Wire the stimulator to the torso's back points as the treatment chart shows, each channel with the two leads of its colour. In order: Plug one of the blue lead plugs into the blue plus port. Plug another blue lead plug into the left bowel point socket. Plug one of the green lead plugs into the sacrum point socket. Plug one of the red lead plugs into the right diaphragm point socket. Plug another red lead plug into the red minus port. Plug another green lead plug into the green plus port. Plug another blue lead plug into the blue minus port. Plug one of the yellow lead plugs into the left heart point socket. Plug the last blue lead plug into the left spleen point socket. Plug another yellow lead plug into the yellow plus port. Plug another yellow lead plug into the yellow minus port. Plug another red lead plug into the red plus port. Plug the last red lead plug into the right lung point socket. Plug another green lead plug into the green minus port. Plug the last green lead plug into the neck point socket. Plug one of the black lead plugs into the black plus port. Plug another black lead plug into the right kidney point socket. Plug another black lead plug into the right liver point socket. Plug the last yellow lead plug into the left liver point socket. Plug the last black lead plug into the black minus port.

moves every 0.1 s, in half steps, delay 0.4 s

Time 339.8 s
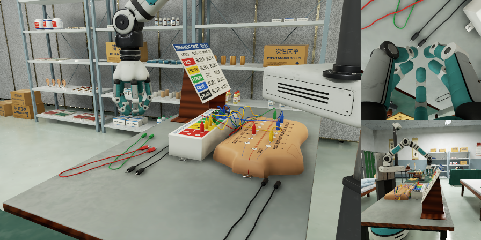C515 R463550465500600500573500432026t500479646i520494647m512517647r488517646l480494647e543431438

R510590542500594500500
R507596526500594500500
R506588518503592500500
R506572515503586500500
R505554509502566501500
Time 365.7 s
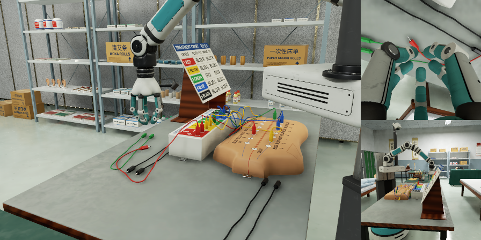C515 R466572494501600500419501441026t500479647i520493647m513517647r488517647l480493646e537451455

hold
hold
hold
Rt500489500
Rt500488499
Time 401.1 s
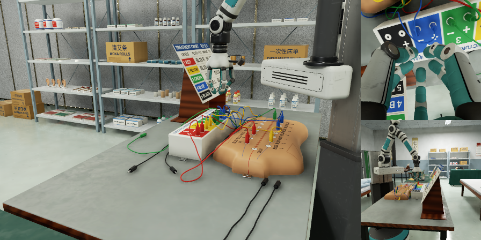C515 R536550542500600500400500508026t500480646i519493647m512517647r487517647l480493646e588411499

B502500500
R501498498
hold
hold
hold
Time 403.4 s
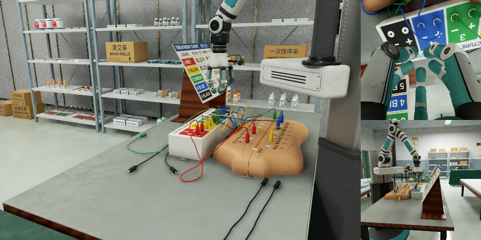C515 R536550544500600500400500508026t500480646i519493647m512517647r487517647l480493646e588411501

R393498480500462500500
R388498479499452502500
R388498479499448502500
R387500478500448503500
R387506478500448503500
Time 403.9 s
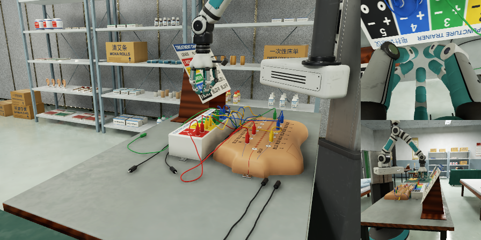C515 R513550540501600500401501489026t500480646i519493647m512517647r487517647l480493646e576417501

R390518480502448501500
R400542483500448500500
R415566485499448502500
R430588487500448503500
R445596489500448503500
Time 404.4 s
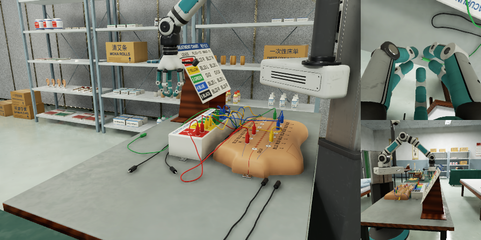C515 R481552534501600500418501443026t500480646i519493647m512517647r487517647l480493646e558431501

R456590490500450503500
R467576493500452503500
R475556495500464503500
R484538497500478503500
R491518498500488503500
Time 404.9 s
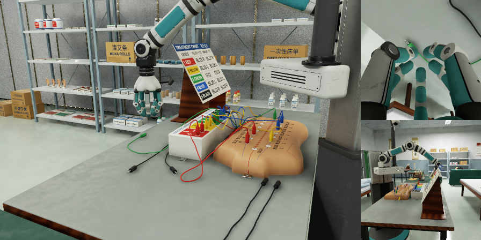C515 R462575531501600500455500411026t500480646i519493647m512517647r487517647l480493646e542456502

R498506499
hold
hold
Rt500488500
Rt500487500
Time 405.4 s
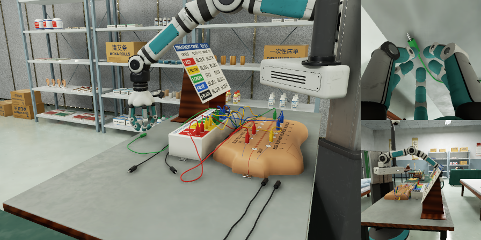C515 R458585530500600500474500403026t500480646i519493647m512517647r487517647l480493646e539467502

Rt500486500
Rt500488500
hold
hold
hold
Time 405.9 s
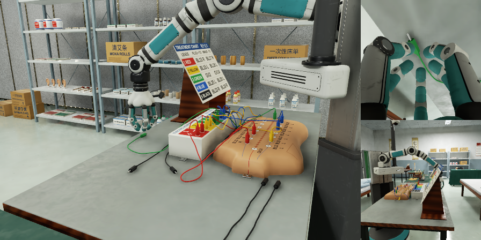C515 R458585530500600500474500403035t500466647i519493647m512517647r487517647l480493646e539466502

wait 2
R499506502501514498500
R496514502501528498500
R493518502503530500500
R495518503503528500500
R499522502500518500500
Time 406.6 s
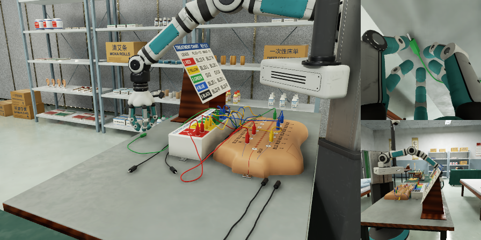C515 R458585530500600500473500404040t500459647i519493647m512517647r487517647l480493646e539468502

R500520500
R500516500
R501510498502500501500
hold
hold
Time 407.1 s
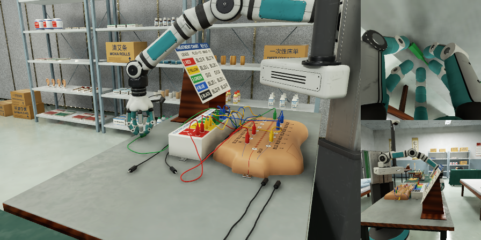C515 R456591531501600501452501412040t500459647i519493647m512517647r487517647l480493646e537474503

R503498500t500501500
hold
Rm496494500r504494500
hold
hold
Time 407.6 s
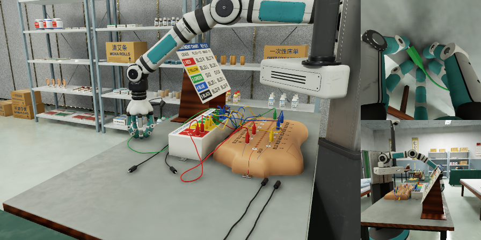C515 R456593531501600501452502413040t500459647i519493647m512517647r487517647l480493646e537475502

Rr503496499
Rt500501499r501499499
hold
hold
Rt500499500
Rt500499501
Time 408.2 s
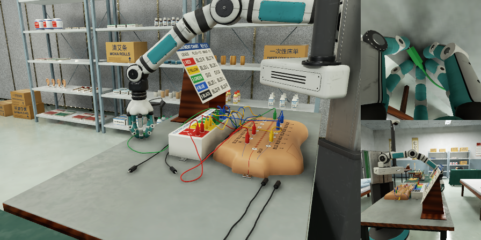C515 R456593531501600501452502412030t500460646i519493647m509511647r492511647l480493646e537475503

Rt500498501
Rt500499501
hold
Rt500501500
R503494500
R503482500t500502499
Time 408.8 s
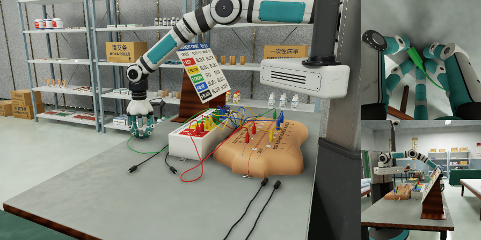C515 R456593531501600501452502412030t500459647i519493647m508511647r492512646l480493646e537476503

R503470500t500501500
R501476498t500499500
hold
hold
R503498500
Rt500502500i498501500m499498500r501499500l501501500
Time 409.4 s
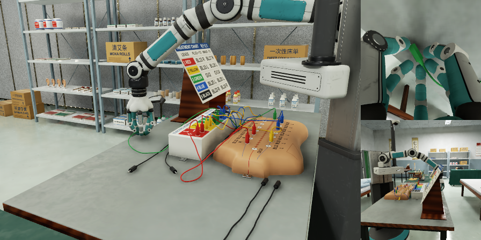C515 R456589531501600501452502413029t500461646i519493647m508511647r492511646l480493646e538472502

Rt500505500i495502500m497496500r503497500l504502500
R503496500i495502500
Rt500505500i495502499m496495499r503496500l505501500
Rt500505500i494502500m495495501r504496500l505501500
Rt500505500i495502500m498499499l505501500
Rt500505500i495502500r502500499l505502500
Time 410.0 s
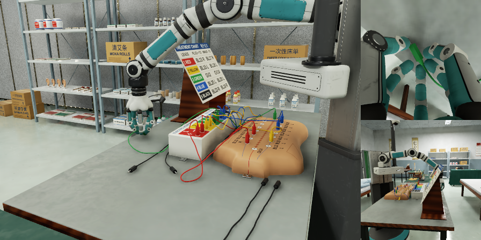C515 R456589531501600501452502412026t500462646i517494647m508510647r492510647l482494647e538472502

Rt500505500i493503499l506502499
Rt500505500i493503500l506503499
Rt500505500i498501498l501501499
Rt500505500
Rt500505500
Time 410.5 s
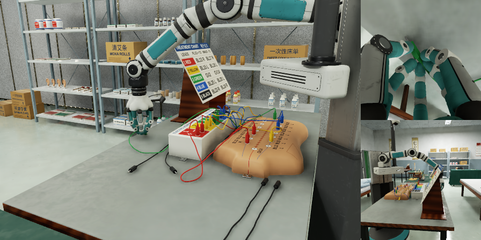C515 R456589531501600501452502412019t500470646i512496648m507508648r493508648l487495647e538472502

Rt500505500l501500499
Rt500505500
Rt500505500
Rt500505497i491503495m493491494r507492494l509503495
Rt500506497i490503495m492490494r507491494l511503495
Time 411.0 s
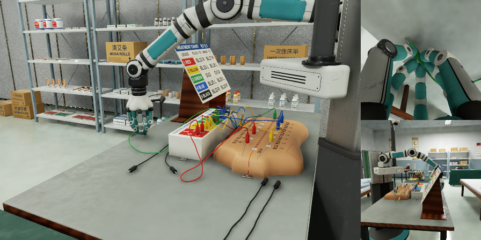C515 R456589531501600501452502412015t500477646i511496647m507509648r493509648l487496647e538472502

R501498498
Rr507491495
R503496500
R503492500
R503488500
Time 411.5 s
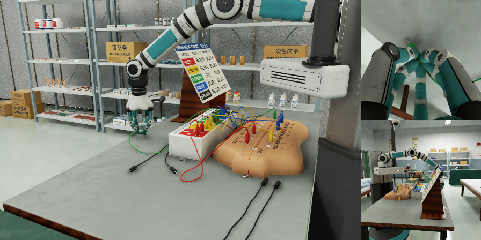C515 R456589531501600502452502413011t500481646i509496646m506509648r493508647l489496647e538472502

R503484500i492504495
R501478498t500503498i490505494m492491493r507492493l510504494
R501472498t500504498i489505494m491490493r508491493l510505494
R503460500t500504498i488506493m491489492r509490492l512505493
R503446500497500500500t500497502i501502500m498499499r501500500l500502500
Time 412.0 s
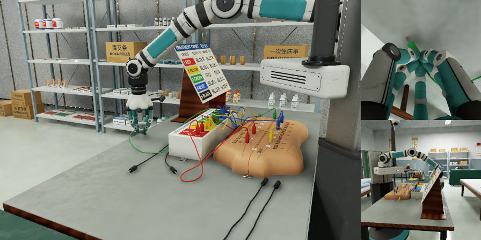C515 R456587531501600502452502412007t500484645i509495647m506507648r494507647l490495647e538470502

R503426500t500500502
R503410500t500501502
R501400498t500503501r502499499
R501398498t500505500
R503408500t500505500
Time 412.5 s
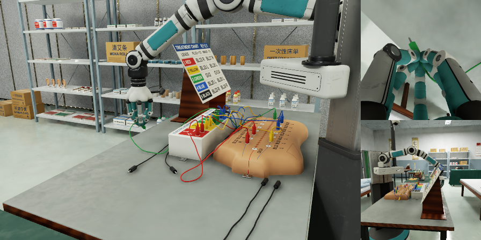C515 R456577531500600500452501412008t500484645i509495647m506508648r493507648l490495647e540462502

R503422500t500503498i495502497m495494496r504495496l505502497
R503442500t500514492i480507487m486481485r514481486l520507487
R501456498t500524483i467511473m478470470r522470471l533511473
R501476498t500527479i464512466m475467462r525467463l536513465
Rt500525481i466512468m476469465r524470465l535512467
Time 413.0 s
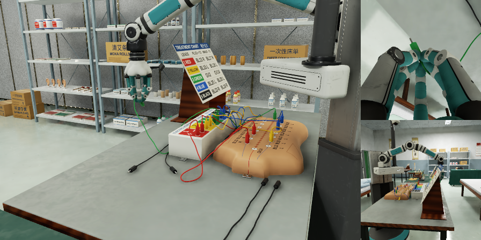C515 R456551531500600500452500413008t500487648i510496647m507509648r493509648l489496647e545449500

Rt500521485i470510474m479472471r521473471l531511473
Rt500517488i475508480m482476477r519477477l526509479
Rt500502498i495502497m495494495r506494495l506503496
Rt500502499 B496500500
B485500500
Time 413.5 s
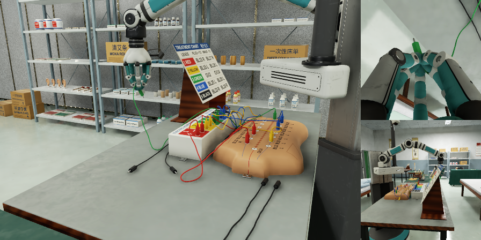C515 R456544531501600500452500412000t500490645i506498645m505505646r495505646l493497645e546446500

B470500500
B457499500
Rl507503496 B447499500
B442499500
B442499500
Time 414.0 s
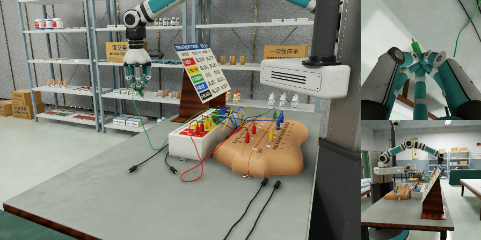C515 R457545528501600500452500413004t500488646i508498646m506507647r494507647l492497646e549446493

B445499501
R502500504499500502500 B452499501
B464499500
B478500500
B491500500
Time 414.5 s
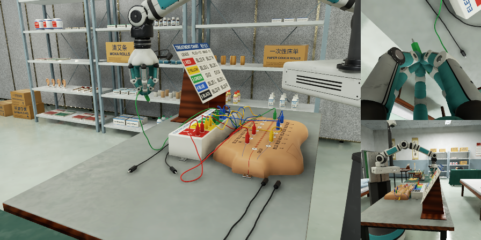C515 R468544496501600500452501412004t500488646i508498646m506507647r494507647l492497646e559446465

hold
hold
hold
hold
hold
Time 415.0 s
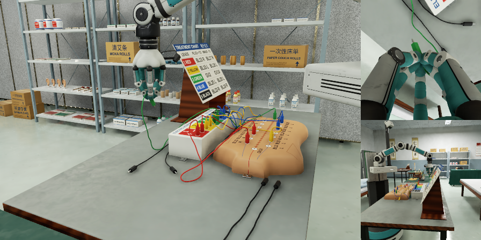C515 R472544486500600500452500412004t500488646i508498646m506507647r494507647l492497646e563446455

hold
hold
R527498489
R555496480500502500500
R578494471500510500500
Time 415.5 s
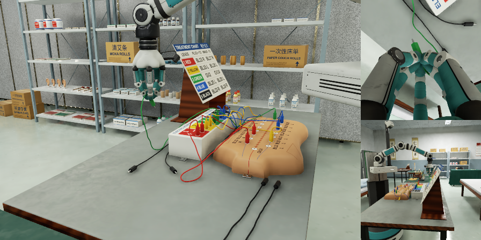C515 R472544486500600500452500412004t500488646i508498646m506507647r494507647l492497646e563446455

R596496465500522500500
R605496459500532500500
R611496459500540500500
R612498457500544500500
R612498457500544497500
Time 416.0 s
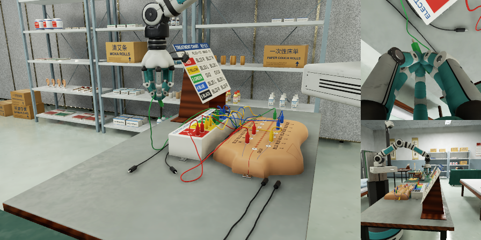C515 R484544482500600500447500415004t500488646i507498646m506507647r493507647l492497646e572431452

R611498459500542497500
R612498460498542499500
R614500458498542499500
R611504459498544499500
R600528463498544499500
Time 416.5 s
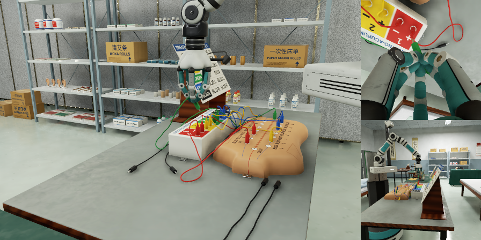C515 R514544471500600500419500442004t500488646i507498646m506507647r494507647l492497646e591414445

R585554469500542497500
R554570482500540497500
R525572492500540500500
R510562498500530500500
R506544499500518500500
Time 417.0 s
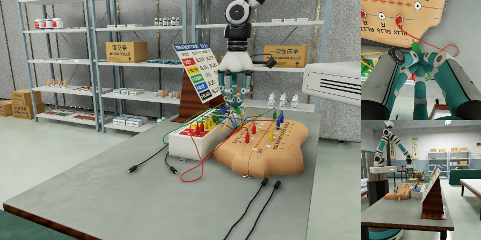C515 R543548460499600500402499479004t500488646i507498646m506507647r493507647l492497646e604407440

R503520500500510500500
R503504500
hold
hold
hold
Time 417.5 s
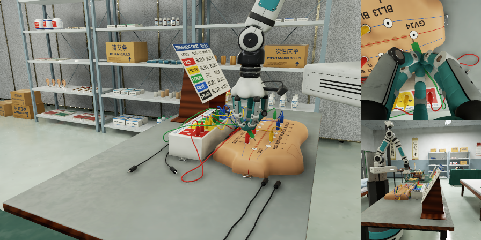C515 R548565458500600500400500507004t500488646i507498646m506507647r493507647l492497646e594412443

hold
R500508500
R500516500
R500516500
R498510499
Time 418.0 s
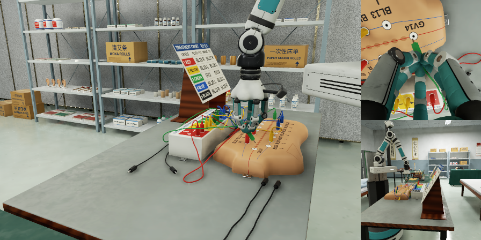C515 R548565458500600500400500508004t500488646i507498646m506507647r493507647l492497646e594412443

R500508500
R502506501
R500506503
R500506503
R504506501
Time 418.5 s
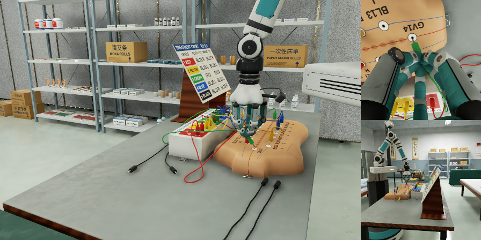C515 R547568458501600500400501508004t500488646i507498646m506507647r493507647l492497646e590414444

R510504498
R515500497
R521496496i494501497
R525498497t500505497i493501496m493491494r508491494l508503495
R528500497t500506497i492501496m492490493r508490493l509503495
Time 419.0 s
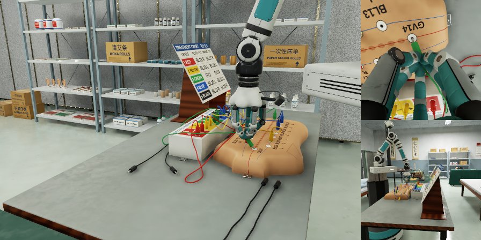C515 R547570459500600500400500508004t500488646i507498645m506507647r493507647l492497646e589415445

R528502497t500507496i491502494m491489492r509490492l510503494
R525504497t500508496i489503494m491488492r510489492l511504494
Rt500509495i488503493m490488491r511488491l512504492
Ri487504492m490487490r512488490l514505491
R504500498t500510494i486504491m489486489r513487489l515505490
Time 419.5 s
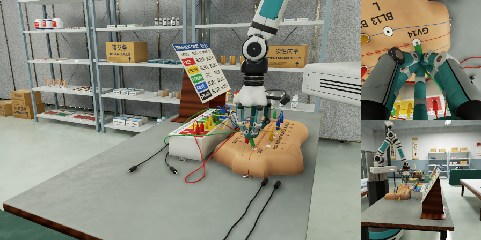C515 R552569458500600500400500508004t500488646i507498645m506507647r493506647l492497646e592413445

R503498500500500500500t500511494i485505490m488485488r513486488l516506490
Rt500512493i484505489m487484487r514485487l517506489
Rt500511494i486504490m488485488r513486488l515505490
Rt500506497i491503495m492490493r509491493l509503494
Rt500504498i494502497m494492495r507493495l506503496
